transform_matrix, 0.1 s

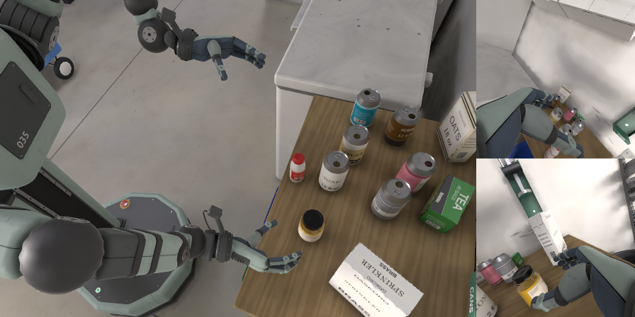R 641 -132 67, 77 58 -25, 60 -80 0, 71, tips 13 -2 104, 18 81 106, 3 81 105, -10 82 102. L 547 146 295, 67 -71 -19, -70 -70 14, 81, tips 13 10 103, 18 -89 104, 3 -89 105, -11 -90 102. Camera 629 -348 729, -14 53 -84, 99 9 -10
right matrix: 0.202 0.603 0.772 0.641 0.149 -0.798 0.584 -0.132 0.968 -0.003 -0.251 0.067; gripper: 0.071; thumb: 0.013 -0.002 0.104; index: 0.018 0.081 0.106; middle: 0.003 0.081 0.105; ring: -0.010 0.082 0.102
left matrix: 0.239 -0.701 0.672 0.547 -0.038 -0.698 -0.715 0.146 0.970 0.145 -0.194 0.295; gripper: 0.081; thumb: 0.013 0.010 0.103; index: 0.018 -0.089 0.104; middle: 0.003 -0.089 0.105; ring: -0.011 -0.090 0.102

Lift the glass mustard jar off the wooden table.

right matrix: 0.204 0.601 0.773 0.647 0.150 -0.799 0.582 -0.128 0.967 -0.003 -0.253 0.061; gripper: 0.072; thumb: 0.013 -0.003 0.104; index: 0.018 0.082 0.105; middle: 0.003 0.082 0.105; ring: -0.010 0.081 0.102
left matrix: 0.237 -0.701 0.672 0.547 -0.039 -0.698 -0.715 0.146 0.971 0.144 -0.193 0.295
